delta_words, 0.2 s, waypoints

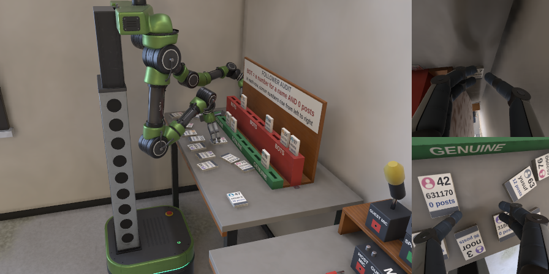R 53 765 1606, 26 95 -20, 19 -25 -95, 65, tips 0 -42 146, 12 41 147, -12 41 146. L 294 747 2156, 30 82 -49, 95 -20 24, 14, tips 0 16 146, 12 -15 147, -12 -15 147. Base. Camera 824, 1 43 90, 100 -1 0

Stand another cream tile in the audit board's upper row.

R left 72 down 4 away 96 tipaway 11 ccw 1 tipleft 15 open 1t500499500i500500500m500501500 L right 30 down 15 near 80 tipnear 1 tipleft 2 open 1t500500500i500500500m500500500 B500500500
